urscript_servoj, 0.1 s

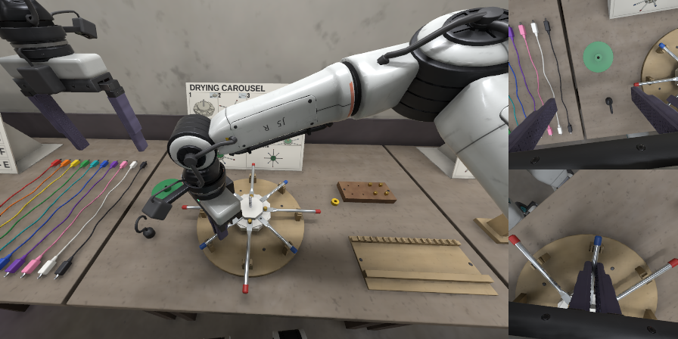R joints 110 1 -107 98 -71 72 143, 357 60 831, 0 0 -100, 78 62 0, 7. L joints 123 45 -104 83 -69 102 -150, 492 289 1008, 0 0 -100, -11 -99 0, 128. Torso joints 251. Base. Camera 153 -6 1225, 73 -6 -68, -8 -100 0
servoj([1.9224, 0.0199, -1.8639, 1.7135, -1.2455, 1.2531, 2.4899]) # right
rq_move(240) # right
servoj([2.1393, 0.7932, -1.8183, 1.4430, -1.1993, 1.7866, -2.6142]) # left
rq_move(0) # left
set_torso([0.251])
set_base([0.000, 0.000, 0.0000])

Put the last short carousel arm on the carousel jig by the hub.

rq_move(212) # right
set_base([0.000, 0.000, 0.0001])
